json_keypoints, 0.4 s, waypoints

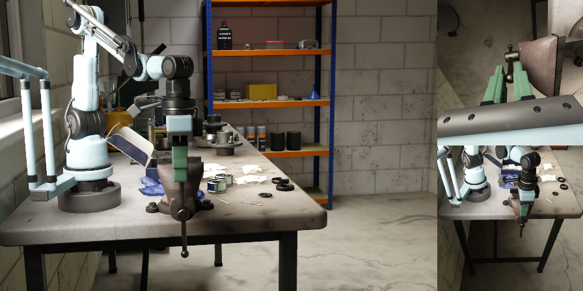R 284 -216 992, -1 0 -100, -25 97 0, 17. Camera 496 -1183 1217, -13 98 -17, 99 13 -2
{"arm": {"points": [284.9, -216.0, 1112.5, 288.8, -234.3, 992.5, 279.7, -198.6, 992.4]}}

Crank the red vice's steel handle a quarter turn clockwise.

{"arm": {"points": [289.3, -214.3, 1111.3, 295.0, -237.1, 991.3, 283.4, -191.7, 991.3]}}
